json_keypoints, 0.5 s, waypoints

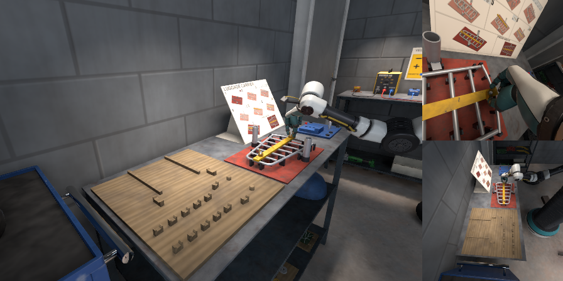R 525 -602 64, 0 0 -100, 16 -99 0, 11, tips 8 28 124, 16 65 125, 7 44 73, -10 40 65, -21 39 58. Base. Camera 826 347 393, 6 -93 -36, -100 -6 -2
{"arm": {"points": [524.5, -601.9, 184.0, 522.5, -586.7, 64.0, 527.5, -617.1, 64.0], "thumb": [8.1, 28.4, 123.6], "index": [16.3, 64.7, 125.3], "middle": [6.5, 43.7, 72.9], "ring": [-10.0, 40.2, 64.7], "little": [-21.2, 39.2, 58.3]}, "base": [0.0, 0.0, 0.000]}

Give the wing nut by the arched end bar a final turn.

{"arm": {"points": [522.6, -601.9, 183.8, 521.6, -592.1, 63.8, 523.7, -612.0, 63.8], "thumb": [15.4, 35.8, 122.0], "index": [15.4, 58.1, 123.3], "middle": [6.6, 43.7, 66.8], "ring": [-9.9, 40.1, 59.0], "little": [-20.3, 40.3, 53.7]}}
